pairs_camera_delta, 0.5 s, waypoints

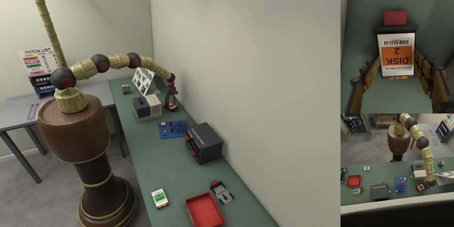R 3 -85 1772, 0 80 60, -74 41 -54, 69. Base. Camera 1036, -2 -80 -60

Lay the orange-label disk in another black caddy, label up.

position x=+0 y=+0 z=+0 rotation rx=-0.5 ry=+0.0 rz=+0.1 grip=+19 | base forward=+0 left=+0 turn_left=+0.1
